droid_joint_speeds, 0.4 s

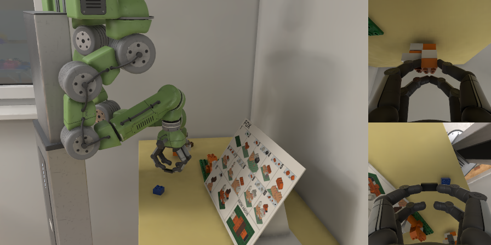R joints 1 -65 48 130 120 148 -9, 209 -200 115, 0 0 -100, -61 80 0, 25, tips 19 -21 131, 18 21 131, -18 15 129, -18 -15 129. L joints -53 -23 48 76 14 -151 68, 381 79 84, 38 63 -67, -85 53 2, 25, tips 19 19 145, 18 -21 146, -18 -5 141, -18 5 141. Torso joints 686. Base. Camera -289 -1140 654, 48 82 -33, 87 -50 1

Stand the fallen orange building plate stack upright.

[0.00, 0.00, 0.00, 0.00, 0.00, 0.00, 0.00, 0.92, 0.000, 0.000, 0.000, 0.000, 0.000, 0.000, 0.000, 0.000, 0.000, 0.000, 0.000, 0.000, 0.00, 0.01, -0.02, 0.00, -0.01, 0.02, -0.01, 0.92, 0.000, 0.000, 0.000, 0.000, 0.000, 0.000, 0.000, 0.000, 0.000, 0.000, 0.000, 0.000, 0.000, 0.000, 0.000, 0.000]
